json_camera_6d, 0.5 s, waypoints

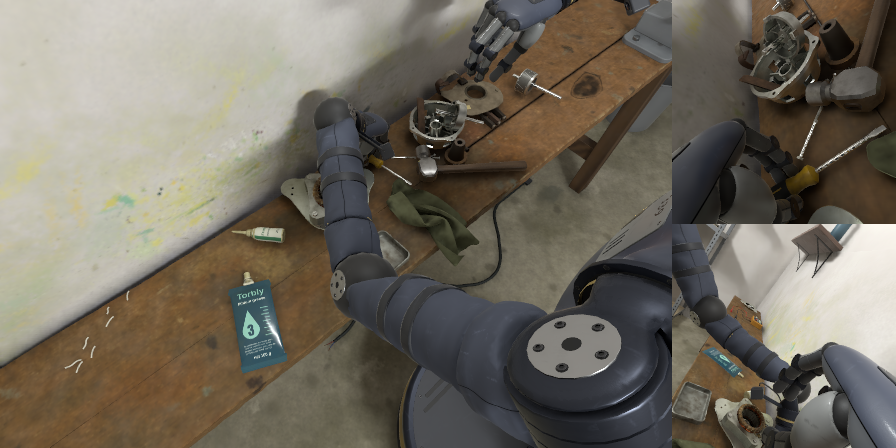R 238 -239 714, -39 69 61, -78 11 -62, 34, tips 15 22 124, 24 71 125, 6 72 126, -10 40 66, -22 39 59. L 74 -148 985, -1 48 88, -64 67 -38, 16, tips 15 -30 124, 24 -61 126, 7 -62 125, -10 -41 61, -22 -41 55. Base. Camera 783, -3 -53 -85
{"right": {"position": [0.238, -0.239, 0.714], "rotation": [0.492, 0.717, -0.493, -0.779, 0.110, -0.618], "gripper": 0.034, "thumb": [0.015, 0.022, 0.124], "index": [0.024, 0.071, 0.125], "middle": [0.006, 0.072, 0.126], "ring": [-0.010, 0.040, 0.066], "little": [-0.022, 0.039, 0.059]}, "left": {"position": [0.074, -0.148, 0.985], "rotation": [0.772, 0.559, -0.303, -0.635, 0.674, -0.377], "gripper": 0.016, "thumb": [0.015, -0.030, 0.124], "index": [0.024, -0.061, 0.126], "middle": [0.007, -0.062, 0.125], "ring": [-0.010, -0.041, 0.061], "little": [-0.022, -0.041, 0.055]}, "base": [0.000, 0.000, 0.000]}

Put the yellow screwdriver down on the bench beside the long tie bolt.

{"right": {"position": [0.238, -0.239, 0.714], "rotation": [0.493, 0.717, -0.493, -0.779, 0.110, -0.618], "gripper": 0.034, "thumb": [0.015, 0.023, 0.124], "index": [0.024, 0.071, 0.125], "middle": [0.006, 0.072, 0.126], "ring": [-0.010, 0.040, 0.066], "little": [-0.022, 0.039, 0.058]}, "left": {"position": [0.075, -0.145, 0.990], "rotation": [0.774, 0.556, -0.303, -0.633, 0.677, -0.376], "gripper": 0.001, "thumb": [0.015, -0.033, 0.124], "index": [0.024, -0.060, 0.126], "middle": [0.007, -0.061, 0.125], "ring": [-0.010, -0.041, 0.061], "little": [-0.022, -0.041, 0.055]}, "base": [0.000, 0.000, 0.000]}
